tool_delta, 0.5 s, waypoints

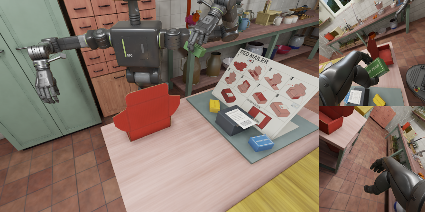R -543 459 676, 0 100 0, 33 0 -94, 57, tips 15 10 125, 21 83 126, 4 83 125, -12 84 121, -27 85 109. L 154 263 752, -17 98 6, 68 7 73, 44, tips 15 -17 125, 24 -76 125, 6 -76 125, -10 -43 56, -22 -42 51. Base. Camera 1430, -3 62 78, 100 4 0

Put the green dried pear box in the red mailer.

R499500500500500500499t500500500i500500500m500500500r500500500l499499501 L500499500500500500485t501487498i499506499m501506498r500500500l500500500 B536438465
